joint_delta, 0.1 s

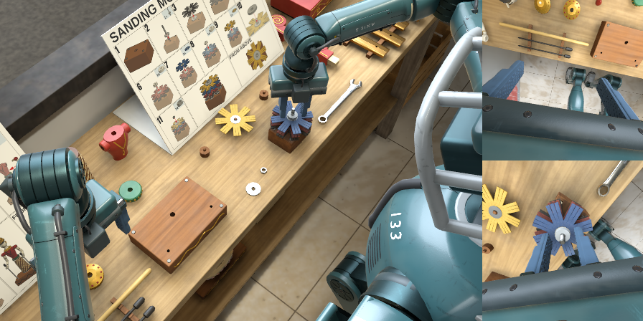R joints 102 46 -103 107 -84 84 -75, 442 -189 92, 0 0 -100, -70 -71 0, 35. L joints 111 60 -86 95 103 -111 38, 442 332 254, 0 0 -100, 0 -100 0, 110. Torso joints 254. Base. Camera 93 438 952, 34 -44 -83, -77 -63 2

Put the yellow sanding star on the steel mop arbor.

R523461506439532519475535 L500499500498500500499500 B500500500
